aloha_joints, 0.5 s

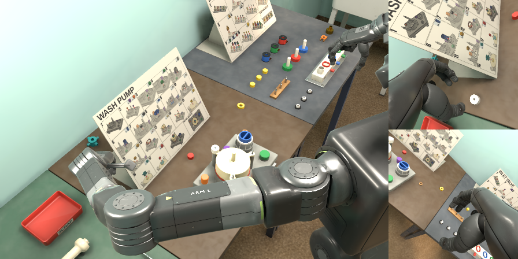R joints 59 64 -38 117 85 -80 6, 420 -248 1144, 0 0 -100, 76 65 0, 62, tips 15 9 124, 24 85 126, 6 85 125, -10 40 66, -22 39 60. L joints 78 80 -103 76 122 -34 -45, 449 532 929, 0 0 -100, -93 37 0, 43, tips 15 -18 124, 24 -76 125, 6 -76 126, -10 -40 66, -22 -39 60. Torso joints 389. Base. Camera -332 608 1927, 63 -28 -72, -41 -91 1
[1.362, 1.393, -1.801, 1.326, 2.136, -0.600, -0.788, 0.45, 0.015, -0.018, 0.124, 0.024, -0.076, 0.125, 0.006, -0.076, 0.126, -0.010, -0.040, 0.066, -0.022, -0.039, 0.060, 1.029, 1.120, -0.668, 2.049, 1.477, -1.389, 0.106, 0.64, 0.015, 0.009, 0.124, 0.024, 0.085, 0.126, 0.006, 0.085, 0.125, -0.010, 0.040, 0.066, -0.022, 0.039, 0.060, 0.389, 0.000, 0.000, 0.000]

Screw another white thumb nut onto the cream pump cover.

[1.177, 1.310, -1.759, 1.218, 2.317, -0.499, -0.981, 0.45, 0.015, -0.017, 0.124, 0.023, -0.077, 0.126, 0.006, -0.076, 0.126, -0.010, -0.040, 0.066, -0.021, -0.039, 0.059, 1.029, 1.120, -0.668, 2.049, 1.477, -1.389, 0.106, 0.64, 0.015, 0.008, 0.124, 0.024, 0.085, 0.126, 0.006, 0.085, 0.125, -0.010, 0.041, 0.065, -0.021, 0.039, 0.059, 0.389, 0.000, 0.000, 0.000]
